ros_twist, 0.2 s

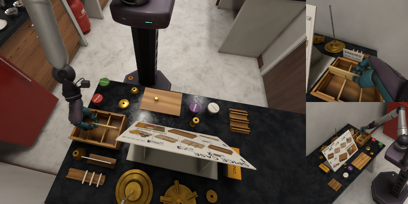R 613 -63 106, 3 44 -90, 100 -3 2, 1, tips 15 39 125, 24 55 125, 7 56 125, -10 43 56, -22 42 51. Base. Camera 741 228 699, -44 -9 -90, -21 98 0

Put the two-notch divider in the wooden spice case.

twist: {linear: {x: 0.001, y: 0.000, z: -0.022}, angular: {x: 0.00, y: 0.00, z: 0.00}}
gripper: {position: 0.000}
thumb: {thumb_x: 0.000, thumb_y: 0.000, thumb_z: 0.000}
index: {index_x: 0.000, index_y: 0.000, index_z: 0.000}
middle: {middle_x: 0.000, middle_y: 0.000, middle_z: 0.000}
ring: {ring_x: 0.000, ring_y: 0.000, ring_z: 0.000}
little: {little_x: 0.000, little_y: 0.000, little_z: 0.000}
cmd_vel: {linear: {x: 0.000, y: 0.000}, angular: {z: 0.00}}
